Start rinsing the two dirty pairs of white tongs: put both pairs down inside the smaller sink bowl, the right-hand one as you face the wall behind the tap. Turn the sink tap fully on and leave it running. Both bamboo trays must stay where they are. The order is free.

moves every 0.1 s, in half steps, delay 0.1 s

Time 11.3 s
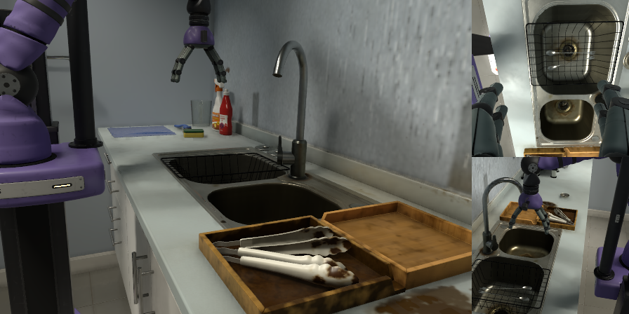C514 R474508539500600500591500541126t518426647i518574647m482574647r482426647e415431483

hold
R506506482500498500500t500506500i500494500m500494500r500506500
R513514454500494500500t500512500i500489500m500489500r500511500
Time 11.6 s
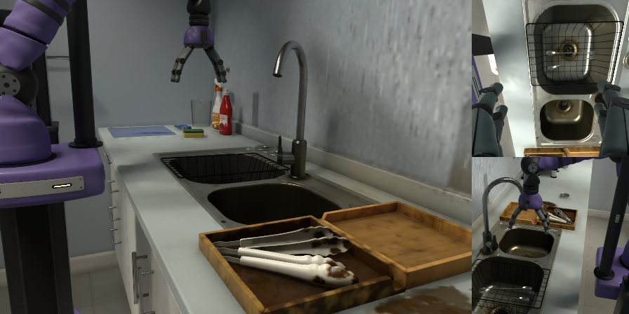C514 R474509539500600500591500541126t518426647i518574647m482574647r482426647e415431483

R519520428500490500500t500511500i500489500m500489500r500511500
R524526411500488500500t500509499i500489499m500489499r500510499
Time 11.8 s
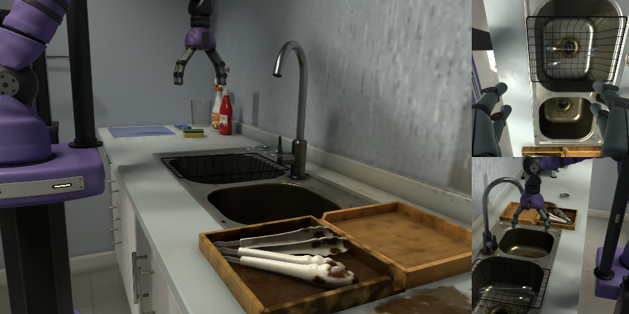C514 R476511533500600500590500544115t518435647i518565647m482565647r482435647e415430480

R525528404500488500500t500506500i500489500m500489500r500511500
R527530400500488500500t500505500i500489500m500489500r500511500
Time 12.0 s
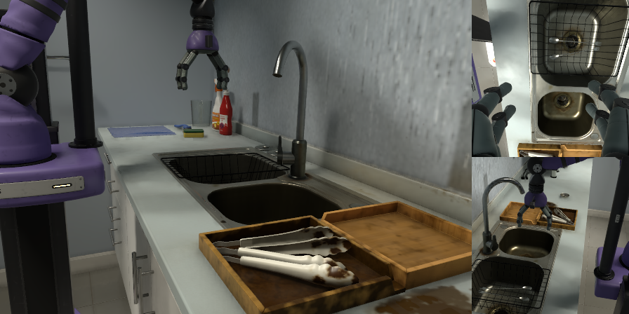C514 R479514523500600500588500548103t518440647i518559647m482559647r482441647e414429476

R527528400500488500500t500506500i500488500m500488500r500512500
R526528401500488500500t500507500i500489500m500489500r500511500
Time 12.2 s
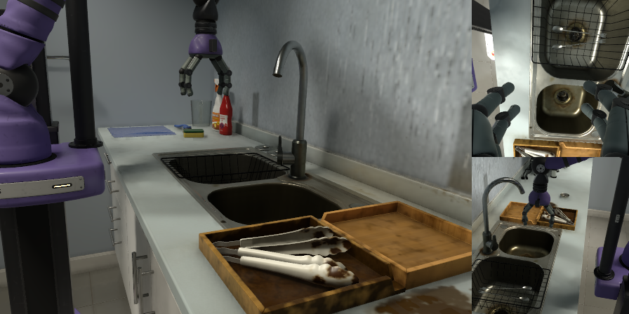C514 R482517511500600500585500552093t518443647i518552647m482552647r482447647e414428472

R526530401500486500500t500508500i500489500m500489500r500511500
R527530400500486500500t500508500i500488500m500488500r500512500
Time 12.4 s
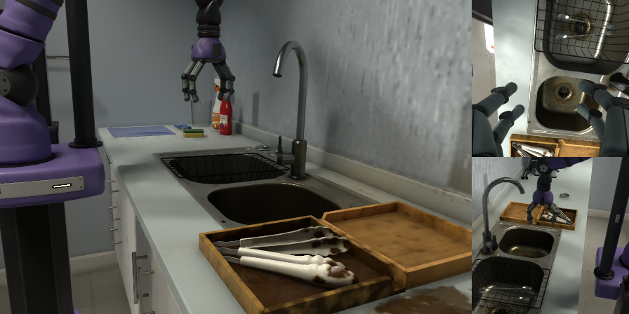C514 R485520501500600501583500556082t518448647i518546647m482546647r482454647e414427469

R527530400499488498500t500508500i500488500m500488500r500512500
R527530400497488500500t500509500i500488500m500488500r500512500
